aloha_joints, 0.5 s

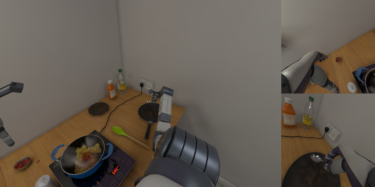R joints 15 32 71 76 18 -68 -11, 340 -806 926, 26 -3 -96, 48 -86 16, 2, tips 15 39 125, 24 55 125, 6 55 126, -11 43 57, -22 41 52. L joints 84 0 -65 77 43 -98 63, 620 -84 1167, 0 0 -100, -100 0 0, 96, tips 15 12 123, 21 -106 124, 4 -106 125, -13 -107 122, -28 -104 102. Torso joints 766. Base. Head -63 33. Camera 91 -80 1498, 38 -75 -55, -89 -46 0
[1.475, 0.007, -1.135, 1.342, 0.745, -1.718, 1.100, 1.00, 0.015, 0.012, 0.123, 0.021, -0.106, 0.124, 0.004, -0.106, 0.125, -0.013, -0.107, 0.122, -0.028, -0.104, 0.102, 0.257, 0.562, 1.236, 1.327, 0.306, -1.195, -0.197, 0.02, 0.015, 0.039, 0.125, 0.024, 0.055, 0.125, 0.006, 0.055, 0.126, -0.011, 0.043, 0.057, -0.022, 0.041, 0.052, 0.766, 0.000, 0.000, 0.000, -1.098, 0.577]

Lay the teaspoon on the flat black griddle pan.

[1.474, 0.008, -1.135, 1.344, 0.745, -1.718, 1.101, 1.00, 0.015, 0.012, 0.123, 0.021, -0.106, 0.124, 0.004, -0.106, 0.125, -0.013, -0.107, 0.122, -0.028, -0.104, 0.102, 0.216, 0.501, 1.258, 1.152, 0.373, -0.954, -0.301, 0.00, 0.015, 0.048, 0.122, 0.023, 0.052, 0.124, 0.005, 0.050, 0.123, -0.011, 0.043, 0.057, -0.021, 0.041, 0.052, 0.766, 0.000, 0.000, 0.000, -1.097, 0.577]
